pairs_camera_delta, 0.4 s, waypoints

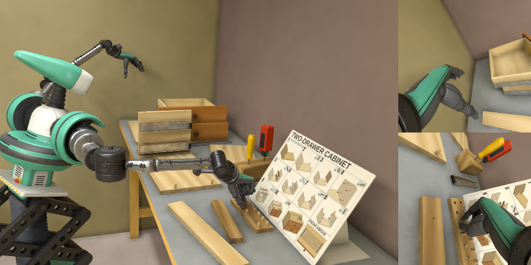R 152 247 1300, 28 94 20, 47 -31 83, 0, tips 15 38 124, 16 56 126, 6 44 65, -10 42 57, -22 41 52. L -369 -339 2132, 25 91 34, -72 40 -56, 96, tips 15 12 123, 21 -106 124, 4 -106 125, -13 -107 122, -28 -104 102. Base. Camera 646, 5 -95 -30

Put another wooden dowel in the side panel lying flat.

R: position x=-1 y=-38 z=-5 thumb thumb_x=+1 thumb_y=+8 thumb_z=-3 index index_x=+1 index_y=-8 index_z=-3 middle middle_x=+0 middle_y=+0 middle_z=-1 ring ring_x=+0 ring_y=+0 ring_z=-1 little little_x=+1 little_y=-1 little_z=+1 | base forward=+0 left=+0 turn_left=+0.0
